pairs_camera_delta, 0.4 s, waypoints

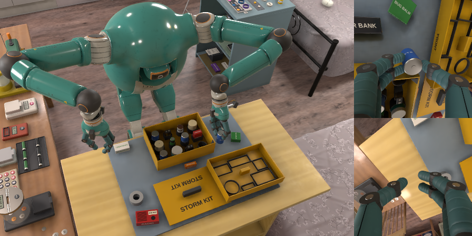R -270 102 1192, -3 65 76, 100 9 -4, 18, tips 0 -18 146, 12 17 147, -12 17 147. L 180 65 1388, 10 82 56, 43 47 -77, 23, tips 0 20 145, 12 -21 146, -12 -20 146. Base. Camera 1893, 3 -64 -76

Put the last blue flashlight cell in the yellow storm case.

R: position x=+0 y=+0 z=+0 grip=-1 thumb thumb_x=+0 thumb_y=+0 thumb_z=+0 index index_x=+0 index_y=+0 index_z=+0 middle middle_x=+0 middle_y=+0 middle_z=+0 | L: position x=-10 y=-35 z=-46 rotation rx=+1.2 ry=-10.4 rz=-11.2 grip=-15 thumb thumb_x=+0 thumb_y=-13 thumb_z=-5 index index_x=+0 index_y=+13 index_z=-4 middle middle_x=+0 middle_y=+13 middle_z=-4 | base forward=+0 left=+0 turn_left=+0.0
